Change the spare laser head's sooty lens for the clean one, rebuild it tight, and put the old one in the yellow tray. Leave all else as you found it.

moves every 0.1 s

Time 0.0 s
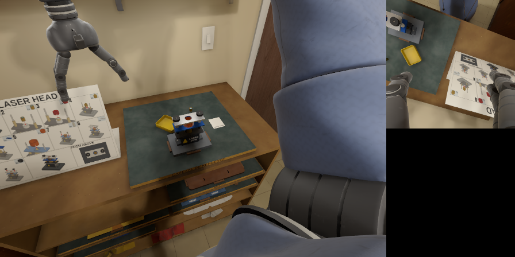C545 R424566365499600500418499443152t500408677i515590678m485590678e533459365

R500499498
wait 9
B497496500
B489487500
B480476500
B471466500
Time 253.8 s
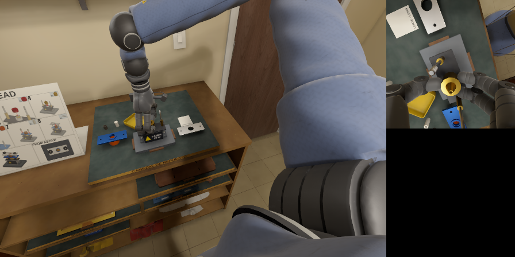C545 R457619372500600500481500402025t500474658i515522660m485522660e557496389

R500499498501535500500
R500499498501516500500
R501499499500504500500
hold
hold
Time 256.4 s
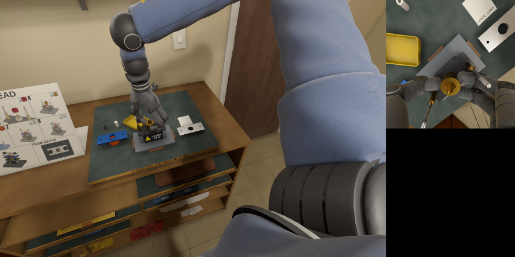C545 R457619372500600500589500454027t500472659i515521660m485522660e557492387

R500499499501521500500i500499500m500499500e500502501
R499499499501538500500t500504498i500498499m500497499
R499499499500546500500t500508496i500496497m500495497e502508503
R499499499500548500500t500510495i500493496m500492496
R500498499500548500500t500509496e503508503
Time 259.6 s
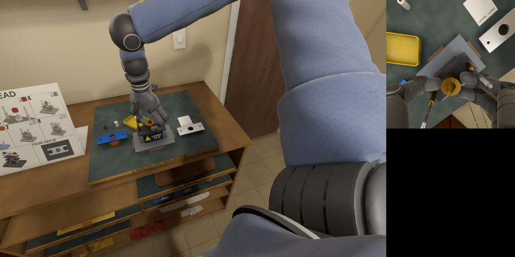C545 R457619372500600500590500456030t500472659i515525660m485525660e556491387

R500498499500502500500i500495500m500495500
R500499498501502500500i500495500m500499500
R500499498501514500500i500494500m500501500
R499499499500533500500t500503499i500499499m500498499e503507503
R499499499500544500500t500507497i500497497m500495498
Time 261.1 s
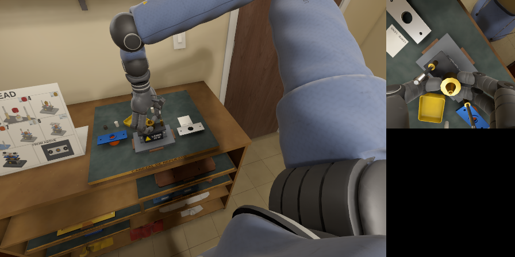C545 R457619372499600500458500409025t500474659i515521660m485522660e558498389

Rt500506498i500494498m500494498
Rt500501500i500498500m500499500
R500499499500498500500t500499500i500501500m500501500
Rt500497500i500502500m500502500
R500499499501493500500i500503500m500503500
R500499498501475499500t500498500e499496499
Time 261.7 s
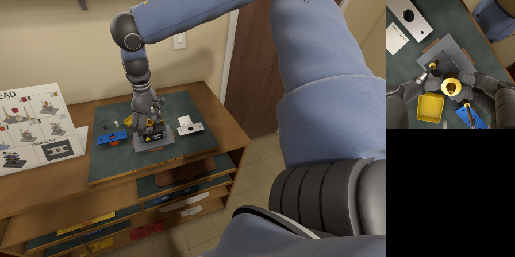C545 R457619372499600500461500408029t500472659i515523661m485524661e558498389

R499499498500459499500t500500499
R499498498500453500500t500501500i500503500m500501500e498494497
R499499499500452500500i500502499
R499498498500453500500t500501500m500501499e500495498
R500499499500453500500
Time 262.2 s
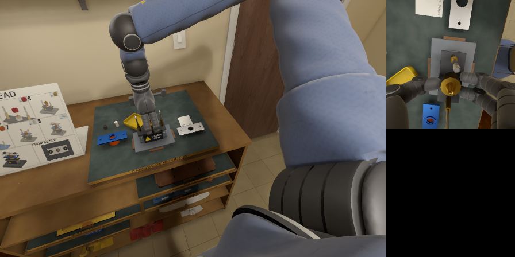C545 R457619372500600500545500411032t500471659i515526660m485526661e556494388

R500498499500453500500t500501500e500495498
R500499498500453500500
R499498498500468500500
R500499498500488500500
hold
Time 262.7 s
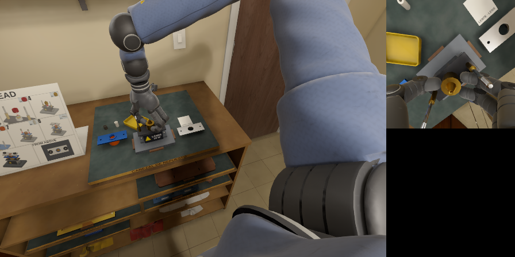C545 R457619372500600500590500456032t500472659i515526660m485526660e556492387

hold
Ri500498500m500498500
R500498499500501500500i500495500m500495500
R500499499500502500500
R500499499501505500500i500495500m500495500
R500498499501521500500i500495500m500500501e502503501
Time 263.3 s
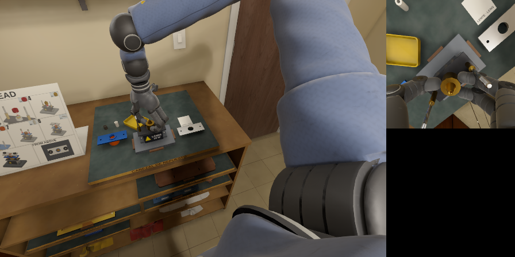C545 R457619372500600500588500452028t500472659i515522660m485522660e556492387

R500498499500538500500t500504498i500498499m500498499
R499499499500547500500t500508497i500497498m500495498e503507503
R499499498500548500500t500510495i500495496m500492496
R499498498500548500500t500509496e503508503
R499498498500548500500t500509496i500493497m500490496
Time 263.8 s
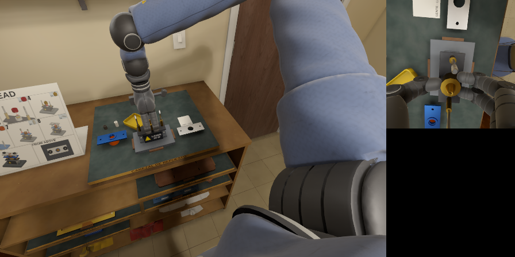C545 R457619372500600500534500406025t500474658i515521660m485523660e557495388

R499498499501548500500e502507503
R499498499501547500500
R499498499501534500500i500492497
R499498499500516500500
hold
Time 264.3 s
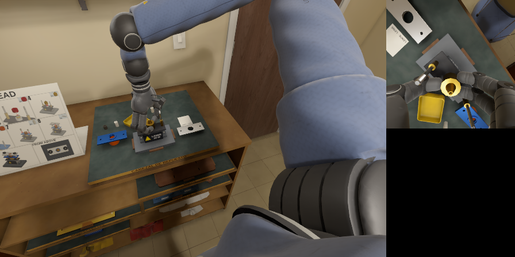C545 R457619372499600500459500409025t500474658i515521660m485523661e558498389

hold
R499498500501499500500t500506498i500495498m500493497
R499498500501498500500t500502499i500498499m500498499
Rt500499500i500501500m500501500
R499499499501494500500t500498500i500502500m500502500
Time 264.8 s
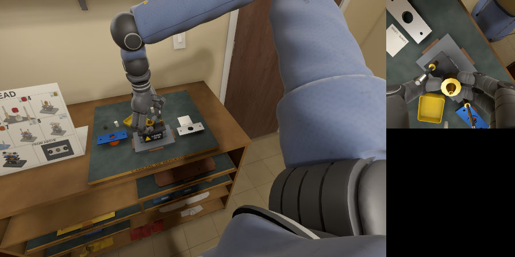C545 R457619372499600500459500409026t500473659i515521660m485523661e558498390

R499499499501478500500t500497500i500503500m500503500e498496498
R499498499500461499500
R499498498500453499500e498494498
R500499498500452500500t500501500i500502500
R500499498500452500500e500495498
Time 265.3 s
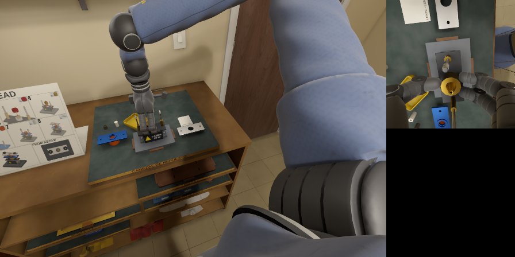C545 R457619372500600500516500401032t500471658i515524660m485526661e557495388

R500499499500452500500
R499498499500452500500e499493497
R499498498500453500500
R500498498500465500500
R500499499500484500500m500500499
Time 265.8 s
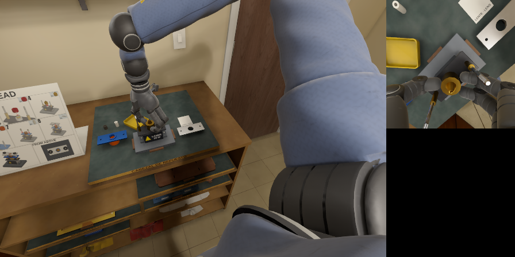C545 R457619372500600500588500453032t500472659i515526661m485526661e556492387

R500499499
hold
Rt500501500i500499499m500499500
Ri500494499m500495500
Ri500495500
R500498499500502500500i500495500m500495500
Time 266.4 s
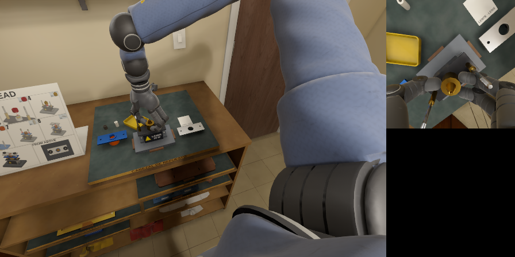C545 R457619372500600500589500455028t500472659i515522660m485523660e556492387

Ri500501500m500499500
R500499499501514500500t500504499i500498499m500498499
R500499499501532500500t500507497i500495497m500496497e502505502
R500499498500544500500t500507497m500495498
R500498498500548500500t500507497i500495498m500494498e503508503
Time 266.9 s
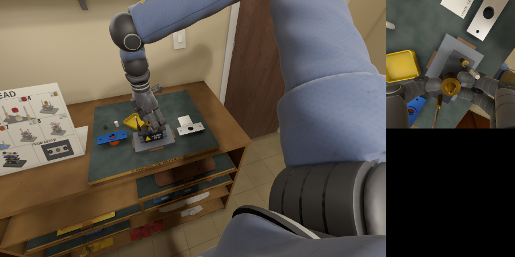C545 R457619372500600500564500423025t500474658i515521660m485522660e557493387

R500498499500548500500t500508496i500494497m500493497
R500498499500548500500e503508503
R500498499501548500500t500509496i500492497m500491496
R500498499501548500500e502507503
R500498499500541500500
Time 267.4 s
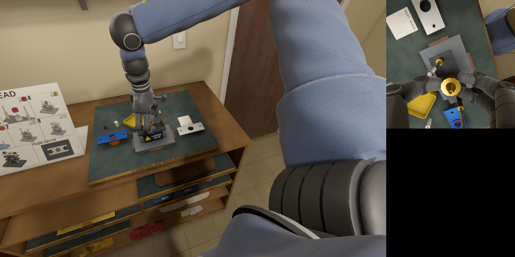C545 R457619372500600500478500402025t500474658i515521660m485522660e558497389

R500498499500524500500
hold
hold
R500498499501498500500t500508497m500492497
Rt500504499i500496499m500496499
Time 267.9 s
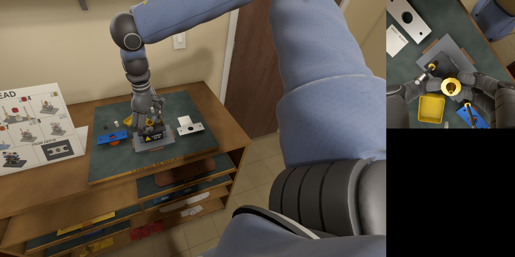C545 R457619372500600500459500409025t500475658i515521660m485522660e558498389

R500498499501498500500t500499500i500501500m500501500
R500499499500495500500t500498500i500502500m500502500
R500499499500479500500t500497500i500503500m500503500e499498499
R499499499500462500500
R499498498500453500500e499495498
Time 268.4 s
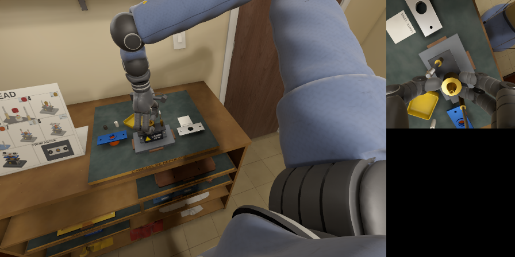C545 R457619372500600500489500401031t500472659i515524660m485525661e558497389

R500499498500452500500t500500499
R499498498501452500500t500501500i500501500e498494497
R499499499501452500500
R500498498500453500500e498495497
R500499498500453500500
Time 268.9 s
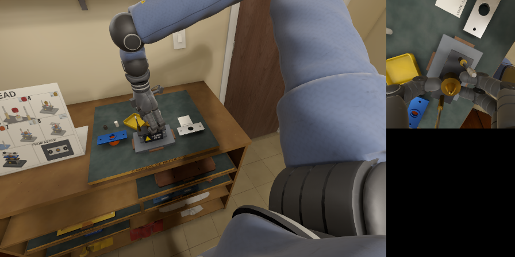C545 R457619372500600500571500429031t500472659i515525660m485525661e556493387

R500498498500465500500
R500499499500484500500
hold
hold
Rt500502499i500499499m500498499
Rt500506500i500494500m500494500
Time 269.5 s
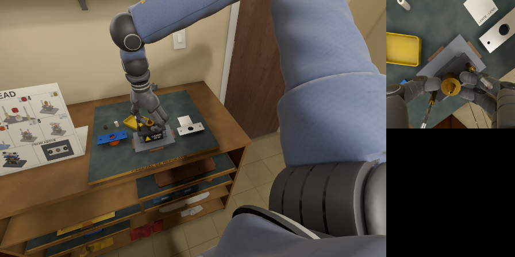C545 R457619372500600500590500455030t500472659i515525660m485525660e556492387

R500498498500501500500t500501500i500495500
R500498498500502500500i500495500m500495500
R500499499500505500500t500502499i500499499m500498499
R500499499500521500500t500506497i500497498m500496497e500501500
R500499499501538500500t500510495i500495497m500494496
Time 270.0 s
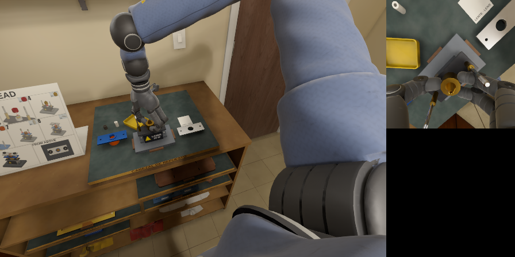C545 R457619372499600500582500443026t500473659i515521660m485522661e556492387

R500498498501546500500t500510495i500494497m500493496
R500498498500548500500t500510496i500493497m500492496
R500498499500548500500e503508503
R500498499500548500500
R500498498501548500500m500491496e503507503
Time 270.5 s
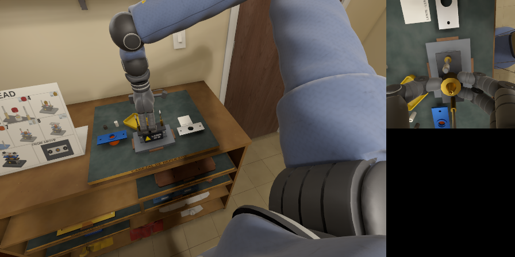C545 R457619372500600500508500400024t500475659i515521660m485522660e557496388

R500498498501548500500
R500498499500535500500
R500498499500516500500
hold
hold
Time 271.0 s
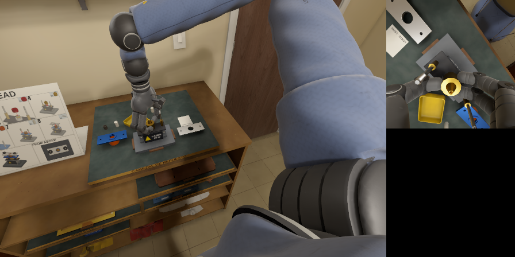C545 R457619372500600500458500409024t500475659i515521660m485522660e558498389

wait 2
Rt500506497i500495498m500493497
R500498499501499500500t500502499i500498499m500498499
R500498499501498500500t500499500i500501500m500501500
R499498499500495500500t500498500i500502500m500502500e501497499
R499498498500479500500t500497500i500503500m500503500e499495498
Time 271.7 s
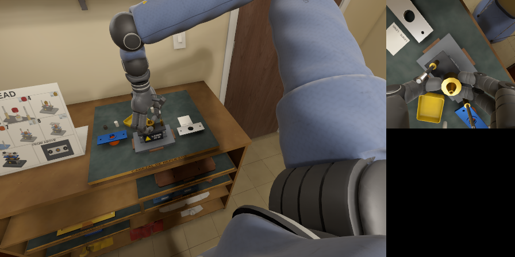C545 R457619372500600500463500407027t500473659i515523660m485524661e558497389

R500498498500462500500
R500499498500454500500
R499499499500453500500e500495498
R499499499500452500500i500501500m500501500
R499498498500453500500t500501500e499495498
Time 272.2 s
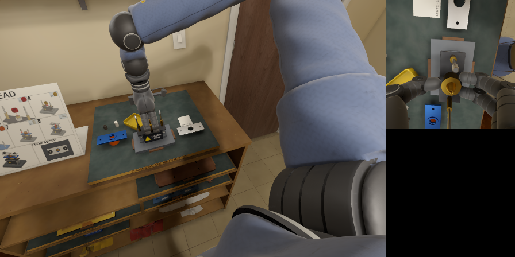C545 R457619372500600500542500409032t500471659i515525660m485526661e557494388

R500499498500453500500
R500499498500452500500e500495498
R500499499500465500500m500500499
R500498499500485500500
hold
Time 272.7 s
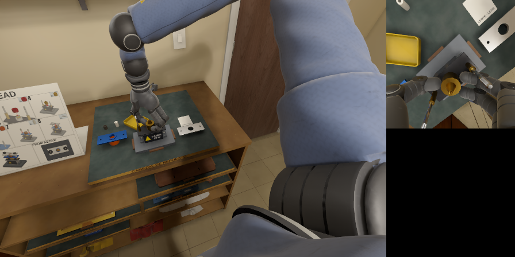C545 R457619372500600500589500455032t500472659i515526660m485526660e556492387

R500499498501500500500
Rt500501499
R500498498500500500500i500499499m500499500
R500498499t500501500i500495500m500495500
R500498499500501500500i500495500
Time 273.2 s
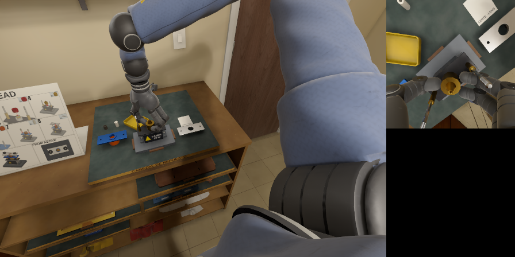C545 R457619372500600500590500456031t500472659i515525660m485526660e556492387

R500499499500502500500i500495500m500495500
R500499499500502500500i500495500m500495500
R500499499500514500500t500503499i500499499m500499499
R499499499501533500500t500506497i500497498m500497498e503506503
R499499499501545500500t500510495i500495496m500494496
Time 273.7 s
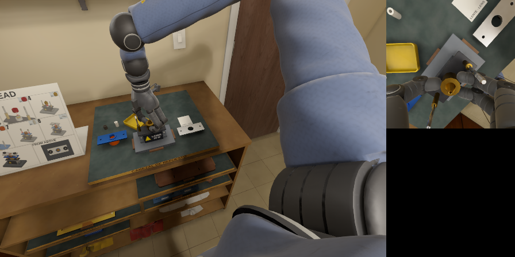C545 R457619372500600500576500435026t500473659i515520660m485523660e556493387

R499498498500549500500i500494497m500492496e503508503
R499498497500543500500t500508497
R498498497500525500500t500507497m500491496
R498498498500508500500
hold
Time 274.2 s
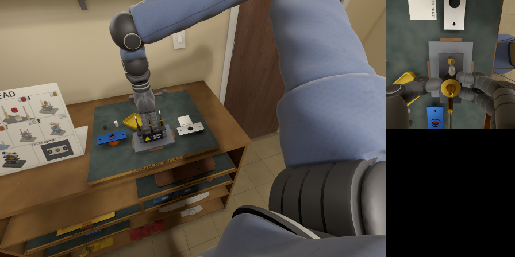C545 R458619372500600499528499404024t500474658i515519659m485523660e557495388

hold
R497498498501520501500e501502501
R497498498501540501500
R497498498501534500500
R496498499500515500500
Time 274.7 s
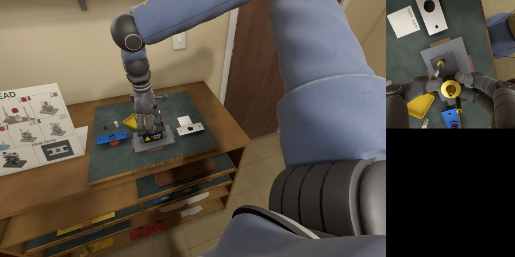C545 R458619372500600500490500401023t500475658i515517659m485524660e557497389

Rt500508497i500496498m500488495
hold
Ri500497499m500489496
Rt500503499i500499499m500495498
R495498499501500500500t500499500i500501500m500501500
R495498499501499500500t500498500i500502500m500502500
R495498499500498500500t500497500i500503500m500503500
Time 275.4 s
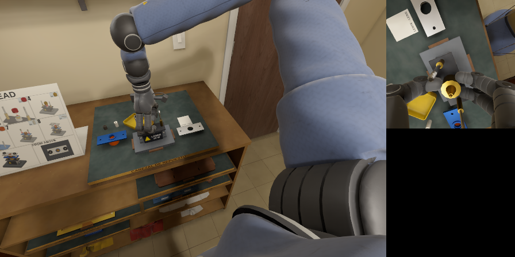C545 R458619372500600500487500401025t500474658i515517659m485525660e557497389

R495498499500485500500i500503500e500498499
R495498499500467500500i500503500e499495498
R495497498500456500500t500501500i500503500m500499500e499495498
R497498498500452500500t500501500e499494498
R499498498500452500500
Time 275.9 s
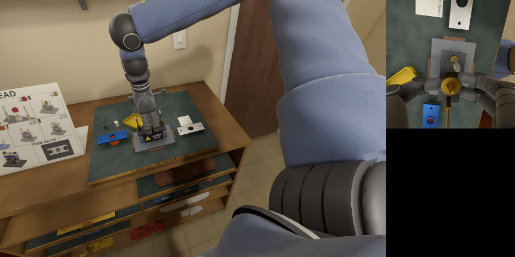C545 R457619372500600500537500407030t500472658i515522660m485527660e556494388

R500498498500453500500
R500499498500454500500i500498500e501496498
R499499499500469500500
R499498498500488500500
R500498498500498500500
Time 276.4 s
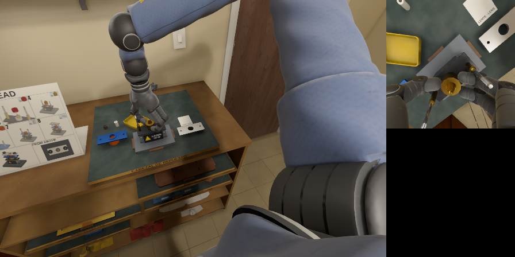C545 R457619372500600500589500455029t500472658i515522660m485526660e556492387

Rt500500499i500498499
R500499499t500501500i500500501m500497500
Rm500495500
R500498499500501500500t500501501i500501500m500495500
R500498499500502500500m500495500
